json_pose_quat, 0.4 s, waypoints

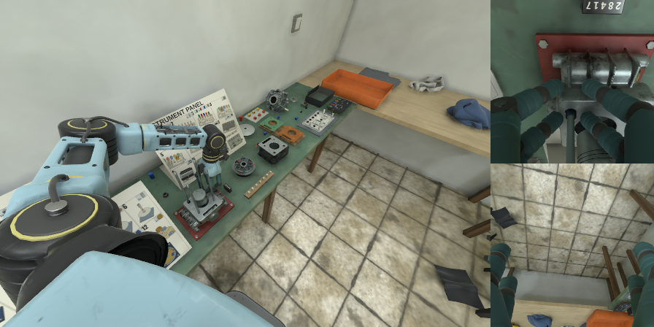R 419 -340 1138, 34 0 -94, 0 100 0, 112, tips 19 -66 131, 19 66 131, -19 66 131, -19 -66 131. L 388 380 864, -29 5 -96, -21 -98 1, 16, tips 19 17 131, 19 -16 131, -19 -17 131, -19 16 131. Base. Head 31 49. Camera 119 41 1463, 56 34 -75, 52 -85 0
{"right": {"position": [0.419, -0.340, 1.138], "rotation": [0.172, 0.001, 0.985, 0.002], "gripper": 0.112, "thumb": [0.019, -0.066, 0.131], "index": [0.019, 0.066, 0.131], "middle": [-0.019, 0.066, 0.131], "ring": [-0.019, -0.066, 0.131]}, "left": {"position": [0.388, 0.380, 0.864], "rotation": [0.012, -0.984, 0.102, 0.147], "gripper": 0.016, "thumb": [0.019, 0.017, 0.131], "index": [0.019, -0.016, 0.131], "middle": [-0.019, -0.017, 0.131], "ring": [-0.019, 0.016, 0.131]}, "base": [0.000, 0.000, 0.000], "head": [0.548, 0.850]}

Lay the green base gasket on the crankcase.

{"right": {"position": [0.419, -0.340, 1.137], "rotation": [0.174, 0.000, 0.985, 0.002]}, "left": {"position": [0.389, 0.378, 0.868], "rotation": [0.013, -0.984, 0.102, 0.145], "gripper": 0.020, "thumb": [0.019, 0.018, 0.131], "index": [0.019, -0.018, 0.131], "middle": [-0.019, -0.018, 0.131], "ring": [-0.019, 0.019, 0.132]}}
